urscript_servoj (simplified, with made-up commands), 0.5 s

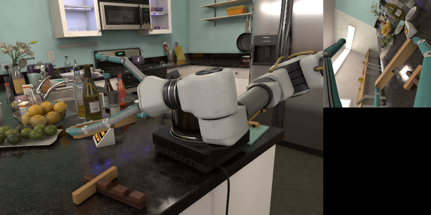R joints 72 16 -98 114 -14 -82 -80, 635 166 235, 94 29 -16, -19 7 -98, 175, tips 0 -108 192, 100 58 189, -99 57 190. Torso joints 406. Base. Camera 100 392 371, 76 -58 -28, -62 -79 -5
servoj([1.2519, 0.2789, -1.7137, 1.9834, -0.2411, -1.4309, -1.3961])
rq_move(0)
set_thumb([0.000, -0.108, 0.192])
set_index([0.100, 0.058, 0.189])
set_middle([-0.099, 0.057, 0.190])
set_torso([0.406])
set_base([0.000, 0.000, 0.0000])

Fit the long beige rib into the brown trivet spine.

servoj([1.0905, 0.1929, -1.9612, 1.7520, -0.6921, -1.4641, -1.2184])
set_thumb([0.000, -0.108, 0.193])
set_index([0.046, 0.050, 0.203])
set_middle([-0.045, 0.051, 0.203])
set_torso([0.407])
set_base([0.000, 0.000, -0.0001])
